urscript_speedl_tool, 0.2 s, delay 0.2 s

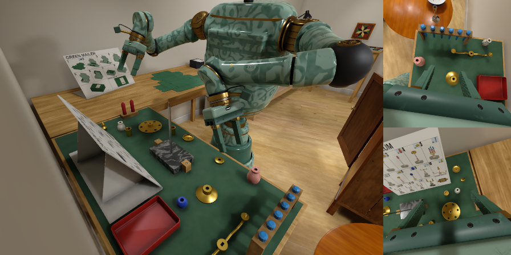R -277 234 814, -36 86 -36, -69 1 73, 110. L 125 334 431, 29 87 -40, -81 0 -58, 60. Base. Camera 546, 1 54 84, 100 -3 0

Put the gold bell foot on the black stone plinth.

speedl(in_tool([0.000, 0.000, 0.000, 0.00, 0.00, 0.00]), a=5) # right
rq_move(0) # right
speedl(in_tool([-0.134, 0.049, 0.121, -0.70, 0.38, 0.96]), a=5) # left
rq_move(117) # left
set_base([0.000, 0.000, 0.00])
